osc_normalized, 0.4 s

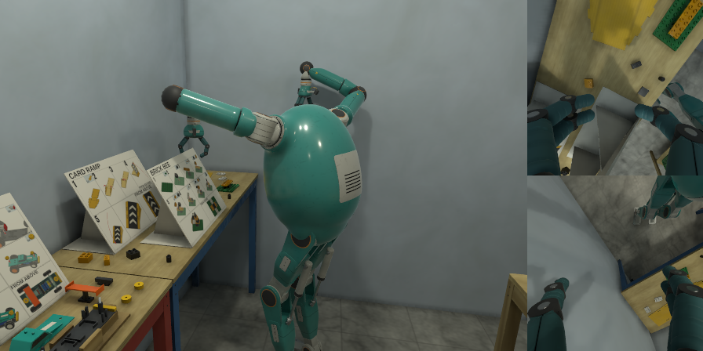R 294 -414 381, 0 1 -100, 0 100 1, 126, tips 0 -75 146, 12 74 147, -12 74 147. L 456 213 215, 1 1 -100, -57 -82 -2, 52, tips 0 34 136, 12 -35 138, -12 -35 138. Base. Camera -859 1268 568, 63 -74 -26, -76 -65 2

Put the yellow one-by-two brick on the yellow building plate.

[0.000, 0.000, 0.000, 0.000, 0.000, 0.000, -1.00, 0.000, 0.000, 0.000, 0.000, 0.000, 0.000, 0.000, 0.000, 0.000, 0.000, 0.000, 0.000, 0.000, 0.000, 0.000, -0.99, 0.000, 0.162, 0.008, 0.000, -0.140, 0.013, 0.000, -0.140, 0.013, 0.000, 0.000, 0.000]
